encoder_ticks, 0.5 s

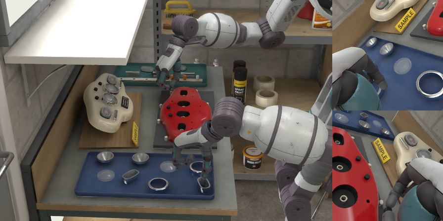R joints 24 34 -24 116 47 -71 -15, 554 -134 85, 1 1 -100, 64 77 1, 1, tips 24 41 133, 27 70 135, 8 55 81. L joints -7 36 13 122 49 -67 -17, 457 386 69, 0 0 -100, -90 43 0, 41, tips 22 -16 153, 21 -100 155, 8 -54 93. Torso joints 539. Base. Camera 451 1592 925, 6 -88 -48, -100 -6 -1
2316,2440,1773,3370,2580,1242,1876,1,24,41,133,27,70,135,8,55,81,1966,2456,2201,3435,2611,1285,1849,41,22,-16,153,21,-100,155,8,-54,93,539,0,0,2048

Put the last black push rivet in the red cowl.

2308,2406,1739,3371,2528,1249,1897,0,24,43,132,28,68,134,8,54,81,1966,2456,2201,3435,2611,1285,1849,42,22,-15,153,21,-100,155,8,-54,94,539,0,0,2048
